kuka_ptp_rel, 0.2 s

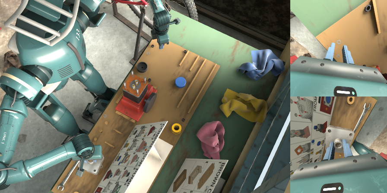R joints 86 72 -88 127 -92 89 -67, 353 -285 158, 0 0 -100, -85 -52 0, 26. L joints 93 87 -116 123 77 -71 82, 318 380 60, 0 0 -100, 69 -72 0, 25. Torso joints 385. Base. Camera 750 -527 1696, -20 35 -91, 87 48 -1

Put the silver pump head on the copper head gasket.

R: PTP_REL {A1 3.60, A2 -8.27, A3 3.54, A4 0.31, A5 5.20, A6 4.78, A7 9.55}
R: GRIP(0.4)
